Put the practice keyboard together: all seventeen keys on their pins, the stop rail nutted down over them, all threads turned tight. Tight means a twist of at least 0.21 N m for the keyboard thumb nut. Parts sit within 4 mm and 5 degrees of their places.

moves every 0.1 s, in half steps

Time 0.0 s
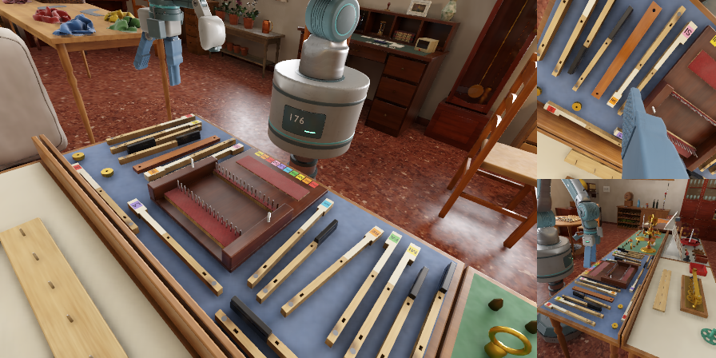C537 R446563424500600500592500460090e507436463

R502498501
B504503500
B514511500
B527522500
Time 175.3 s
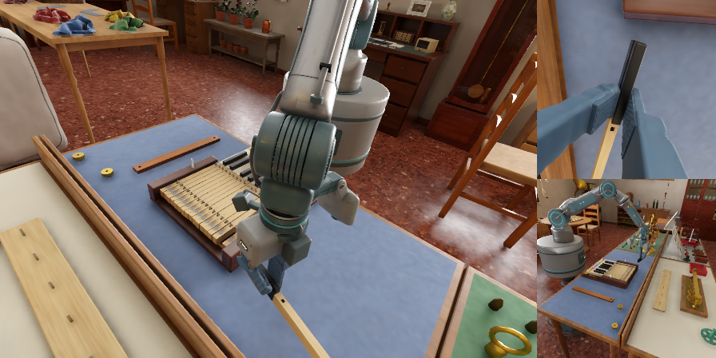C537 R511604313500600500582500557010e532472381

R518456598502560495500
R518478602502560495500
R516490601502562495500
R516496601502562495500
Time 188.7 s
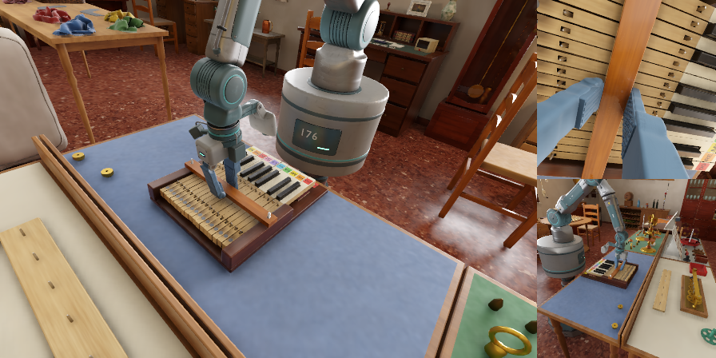C537 R488606376509599509567487573028e510458404

hold
hold
hold
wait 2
R505488504
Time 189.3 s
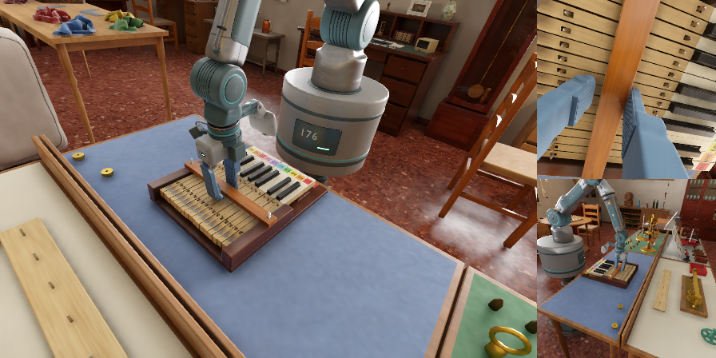C537 R488606376509599509567487573036e510457404

R506476507
R502466505
R493466506500498500500
R472478509499494502500
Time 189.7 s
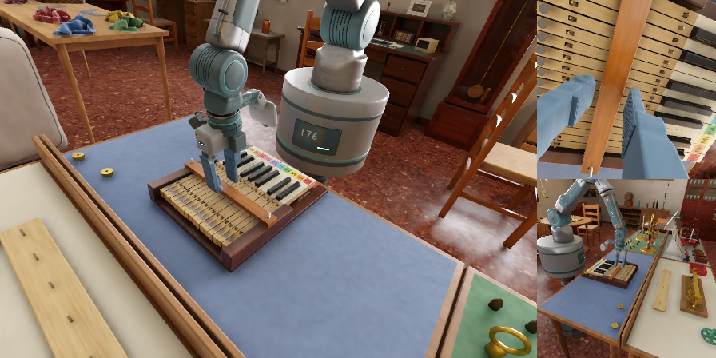C537 R487600377509599509566487574036e512454407

R449490517499490502500
R421498524497486501500
R401498531497482503500
R390498537496480505500
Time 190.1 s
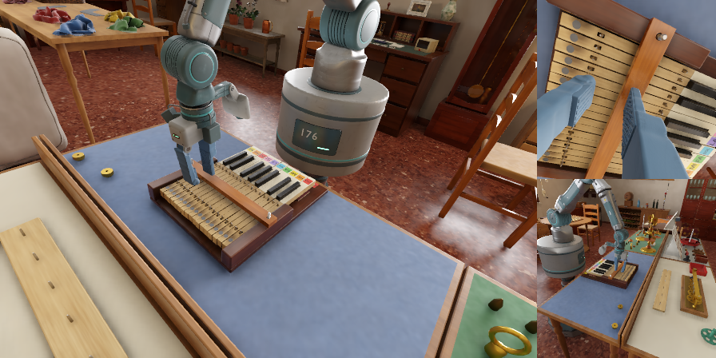C537 R470600382507599508558490581036e505455412

R388496536496480505500
R388498536496480505500
R388498536496480505500
R388498536496480505500
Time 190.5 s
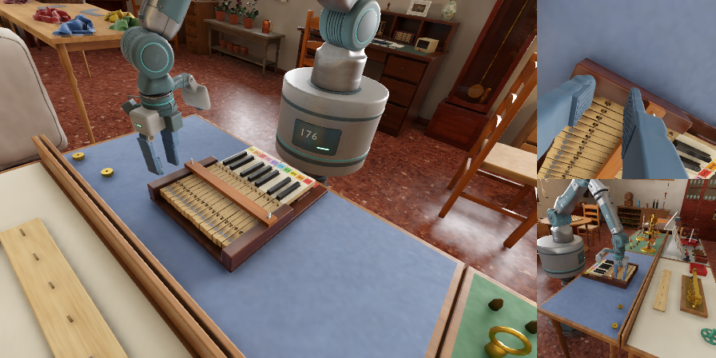C537 R448600389504600505546493588036e495460418

R386496535496480505500
R388498536496480505500
R389500534496480505500
R391514533496480505500
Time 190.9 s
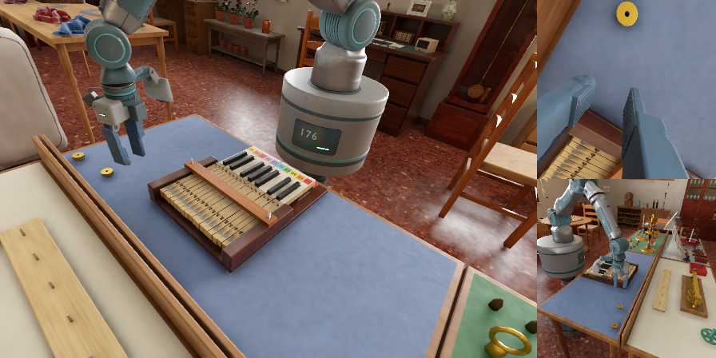C537 R425601395502600503533497594036e485467425

R394528532497480503500
R408546529497482503500
R423552525497486503500
R451542516498492504500
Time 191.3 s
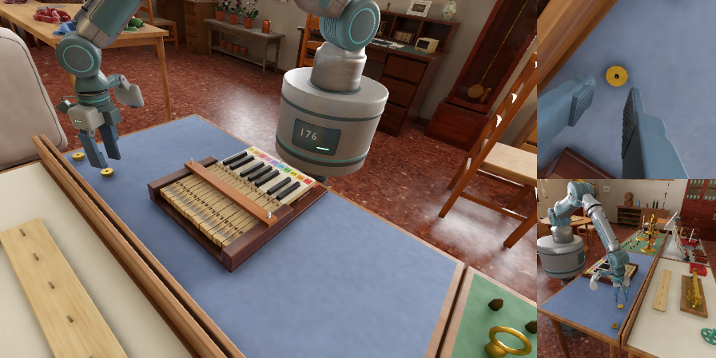C537 R407610401501600500522499598036e474482429

R474524508498496504500
hold
R502500501
hold
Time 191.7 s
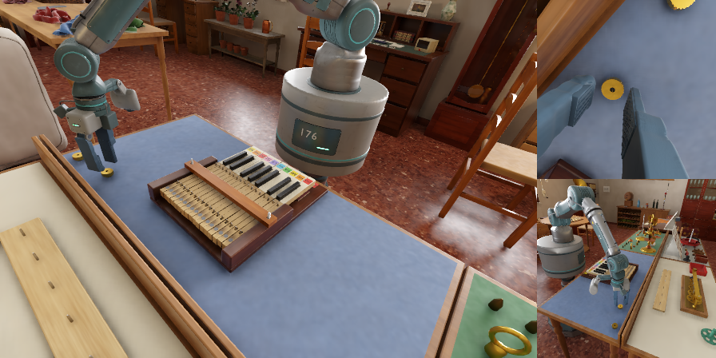C537 R405612401500600500521500598036e472486429

hold
hold
R502508501
R502520501
R502530501
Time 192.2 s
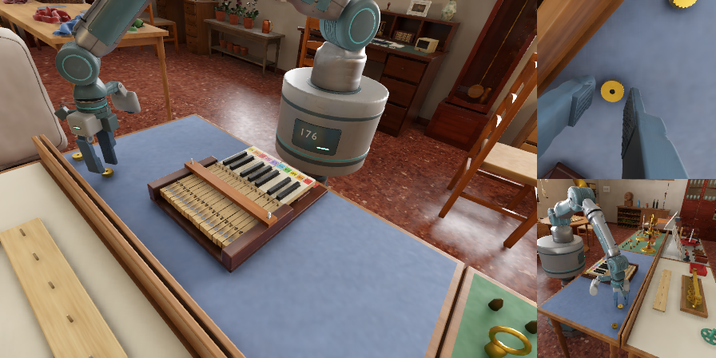C537 R405614401500600500521500598036e472487429

R503530499
R502522496
R501514494
hold
